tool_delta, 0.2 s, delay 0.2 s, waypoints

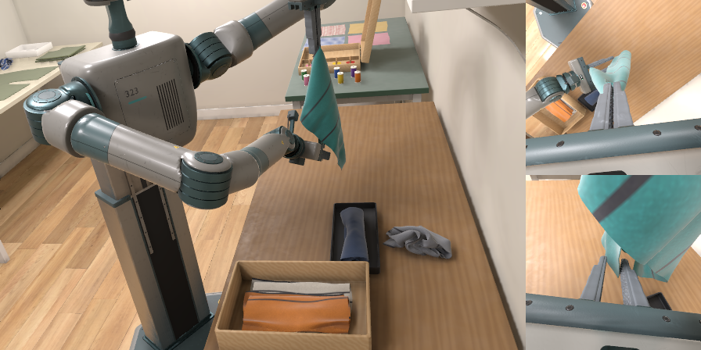R 86 718 1327, 47 56 68, 82 0 -57, 25. L 91 394 1334, 0 100 0, 70 0 71, 3. Base. Camera 895, -7 50 86, 99 13 0

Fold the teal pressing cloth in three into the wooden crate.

R501500500499500500485 L499500500500500499502 B500500500
